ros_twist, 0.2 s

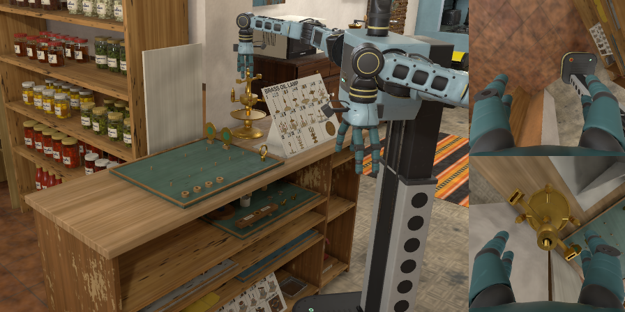R 325 -703 289, 0 -1 -100, 3 100 -1, 112, tips 18 -65 131, 19 65 131, -19 65 132, -19 -65 131. L 263 428 335, 0 0 -100, 0 -100 0, 112, tips 19 66 131, 19 -66 131, -19 -66 131, -19 66 131. Base. Camera 700 1420 751, -14 -92 -37, -99 15 1

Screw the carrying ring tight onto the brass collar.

right_twist: {linear: {x: 0.001, y: 0.002, z: 0.006}, angular: {x: 0.00, y: 0.00, z: 0.00}}
right_gripper: {position: 0.107}
right_thumb: {thumb_x: 0.000, thumb_y: 0.029, thumb_z: -0.002}
right_index: {index_x: 0.000, index_y: -0.037, index_z: 0.001}
right_middle: {middle_x: 0.000, middle_y: -0.033, middle_z: -0.003}
right_ring: {ring_x: 0.000, ring_y: 0.035, ring_z: 0.001}
left_twist: {linear: {x: 0.000, y: 0.000, z: 0.000}, angular: {x: 0.00, y: 0.00, z: 0.00}}
left_gripper: {position: 0.112}
left_thumb: {thumb_x: 0.000, thumb_y: 0.000, thumb_z: 0.000}
left_index: {index_x: 0.000, index_y: 0.000, index_z: 0.000}
left_middle: {middle_x: 0.000, middle_y: 0.000, middle_z: 0.000}
left_ring: {ring_x: 0.000, ring_y: 0.000, ring_z: 0.000}
cmd_vel: {linear: {x: 0.000, y: 0.000}, angular: {z: 0.00}}
